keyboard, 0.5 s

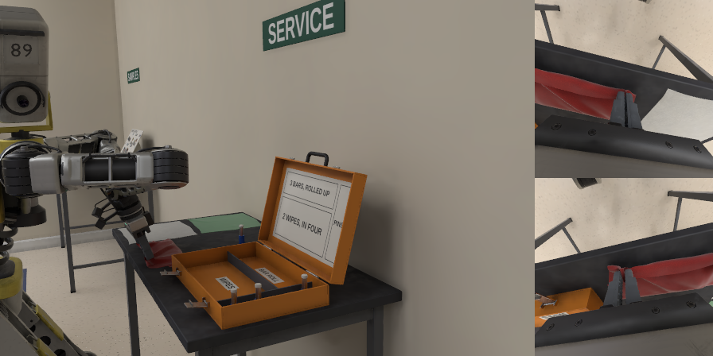R -344 415 1330, 27 95 14, -44 -1 90, 7. L -411 414 1485, 27 95 13, -43 0 90, 2. Base. Camera 450, 0 16 99, 100 3 0

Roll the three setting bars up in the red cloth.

R> f6 s1 x1 L> a1 f6 z3
